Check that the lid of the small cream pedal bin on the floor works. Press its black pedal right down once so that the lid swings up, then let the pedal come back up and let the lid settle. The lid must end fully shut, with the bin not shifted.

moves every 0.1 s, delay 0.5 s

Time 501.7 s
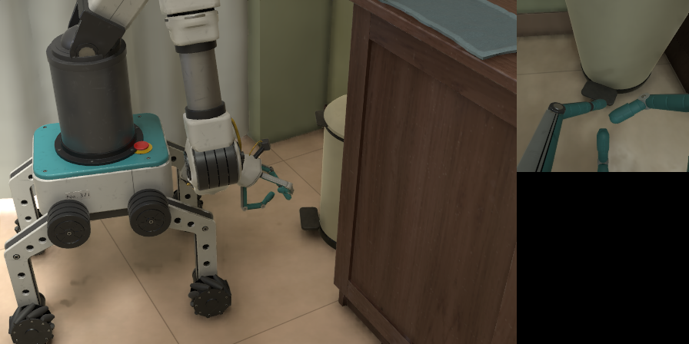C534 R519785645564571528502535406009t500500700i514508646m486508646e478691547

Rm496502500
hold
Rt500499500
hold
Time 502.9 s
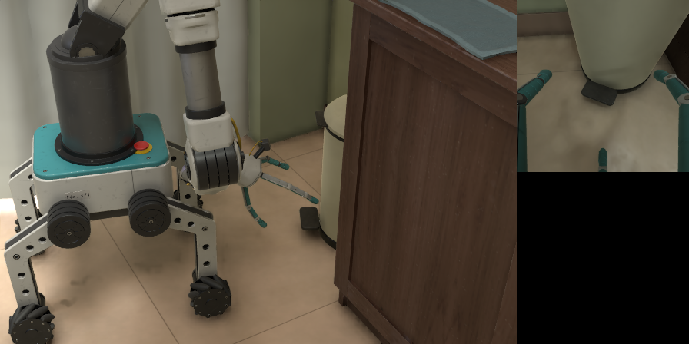C534 R519785645564571528502535406175t500403700i583548699m416548700e478691547

hold
hold
hold
hold
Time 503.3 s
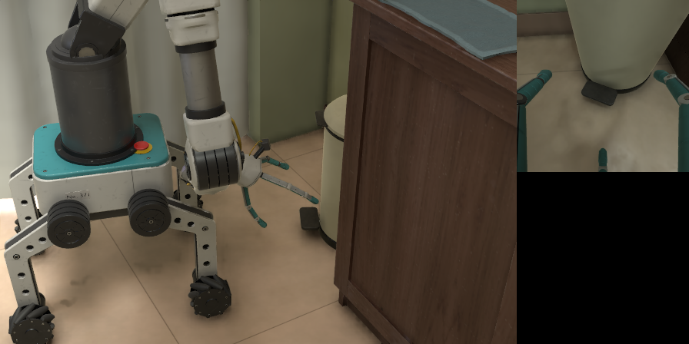C534 R519785645564571528502535406175t500403700i583548699m416548700e478691547

done
